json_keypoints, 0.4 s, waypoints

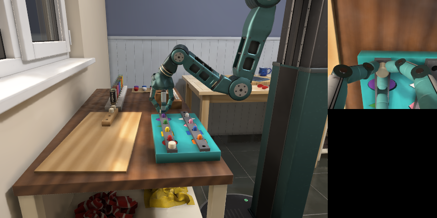R 425 -70 861, 0 -1 -100, -87 50 -1, 13, tips 0 -14 151, 13 7 150, -14 8 152. Base. Camera 517 827 1154, -10 -95 -31, -99 11 1
{"arm": {"points": [424.9, -69.3, 980.6, 439.7, -78.4, 860.7, 410.8, -61.9, 860.5], "thumb": [0.0, -14.1, 151.0], "index": [12.7, 7.3, 150.4], "middle": [-13.9, 8.0, 151.7]}, "base": [0.0, 0.0, 0.000]}

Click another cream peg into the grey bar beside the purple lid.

{"arm": {"points": [426.2, -68.2, 974.0, 452.9, -84.6, 853.9, 397.6, -53.0, 854.2], "thumb": [-1.0, 22.4, 122.5], "index": [-29.1, -15.5, 107.1], "middle": [30.0, -18.9, 104.1]}, "base": [0.1, 0.0, 0.000]}
